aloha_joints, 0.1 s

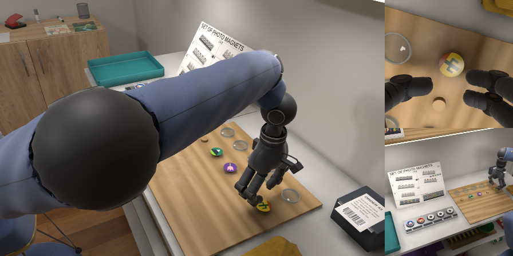R joints 141 44 -141 99 -74 32 -59, 757 -435 61, 0 1 -100, -98 -21 -1, 39, tips 0 -32 158, 15 30 160, -15 30 160. Torso joints 372. Base. Camera 338 -868 672, 36 74 -57, 90 -44 0
[2.466, 0.772, -2.460, 1.725, -1.289, 0.558, -1.029, 0.26, 0.000, -0.032, 0.158, 0.015, 0.030, 0.160, -0.015, 0.030, 0.160, 0.372, 0.000, 0.000, 0.000]

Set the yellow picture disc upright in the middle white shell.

[2.454, 0.786, -2.473, 1.721, -1.282, 0.532, -1.052, 0.26, 0.000, -0.032, 0.158, 0.015, 0.030, 0.160, -0.015, 0.030, 0.160, 0.372, 0.000, 0.000, 0.000]
